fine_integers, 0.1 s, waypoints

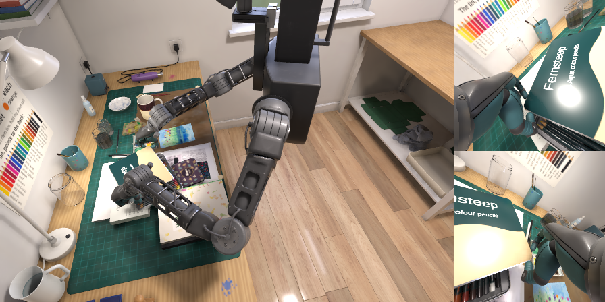R 591 114 825, -1 0 -100, 100 7 -1, 14, tips 16 27 107, 17 66 108, 6 45 63, -10 43 55. L 539 402 826, -2 0 -100, -100 -10 2, 20, tips 14 -22 107, 17 -70 108, 6 -45 63, -10 -43 55. Base. Camera 22 804 1678, 18 -64 -75, -98 -22 -5
59150,11410,82451,-21337,-22993,125,1398,1564,2656,10691,1728,6607,10803,648,4501,6305,-1004,4345,5523,53909,40211,82592,23220,-21047,-231,2015,1447,-2250,10653,1677,-7033,10788,647,-4495,6274,-989,-4325,5527,0,0,0

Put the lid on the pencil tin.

58260,12646,82851,-22207,-22128,73,0,1920,3221,10454,1838,5946,10522,650,4510,6306,-1000,4252,5608,55623,40797,82792,22316,-21997,-164,426,1923,-2749,10472,1753,-6451,10573,649,-4497,6265,-988,-4329,5520,-26,-18,-9
